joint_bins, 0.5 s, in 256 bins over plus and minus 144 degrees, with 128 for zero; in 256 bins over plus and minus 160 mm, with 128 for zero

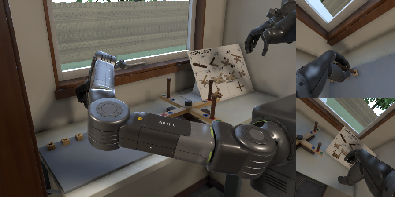R joints 131 62 -73 101 93 -102 36, 442 -310 1183, 0 0 -100, 100 8 0, 58, tips 15 10 124, 21 83 125, 4 83 125, -12 83 122, -27 86 109. L joints 114 55 -91 79 72 -76 43, 623 393 1012, 0 -1 -100, -95 -31 0, 9, tips 15 -34 124, 24 -55 125, 6 -60 126, -10 -41 61, -21 -39 56. Torso joints 205. Base. Camera -246 672 1406, 79 -48 -37, -52 -85 -1

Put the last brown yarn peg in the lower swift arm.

128 128 128 128 128 128 128 153 128 128 128 128 128 128 128 128 128 128 128 128 128 128 128 132 123 128 140 128 120 143 0 128 128 128 128 128 128 128 128 128 128 128 128 128 128 128 128 128 128 128
